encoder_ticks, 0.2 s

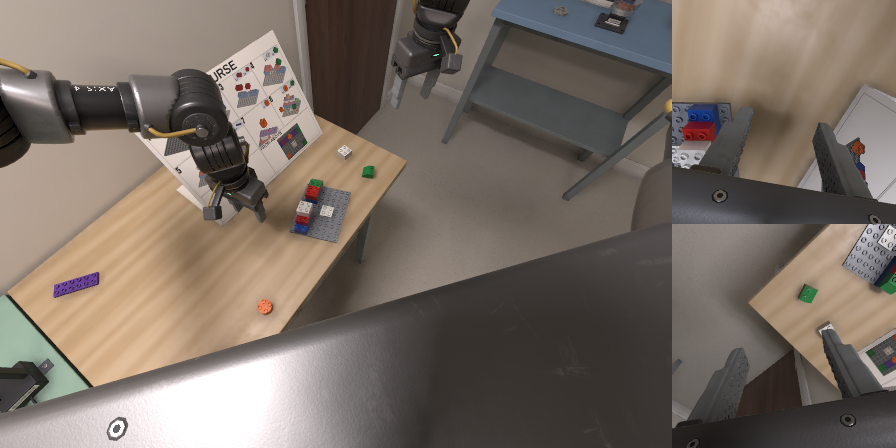R joints 116 34 -125 93 -65 19 136, 578 -311 270, 5 3 -100, -18 98 2, 64. L joints 90 9 -112 94 -68 -2 132, 495 80 109, 0 0 -100, 68 74 0, 53. Torso joints 868. Camera 112 -17 685, 46 -13 -88, -27 -96 0
3364,2440,621,3102,1305,2260,3595,64,3072,2154,777,3123,1272,2026,3552,53,868

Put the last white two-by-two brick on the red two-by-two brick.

3283,2400,634,3042,1360,2212,3546,58,3081,2250,759,3187,1284,2015,3452,53,868
